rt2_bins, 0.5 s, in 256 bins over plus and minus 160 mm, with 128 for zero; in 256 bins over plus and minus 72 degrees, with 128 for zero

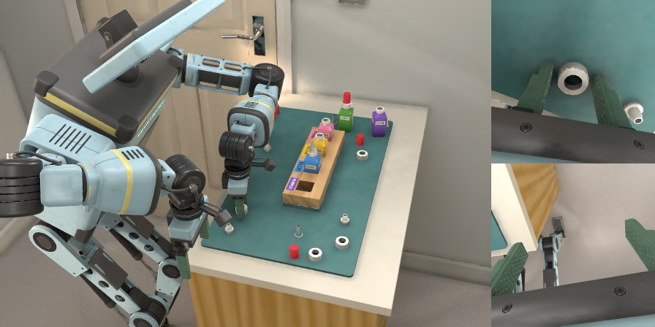R 385 -314 181, 0 0 -100, 0 -100 0, 110. L 384 18 23, 0 1 -100, 19 -98 -1, 45. Base. Camera 775 -1111 1074, -25 76 -60, 96 27 -6

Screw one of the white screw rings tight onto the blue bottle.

0 128 128 128 128 128 128 0 128 128 132 128 128 132 190 128 128 128
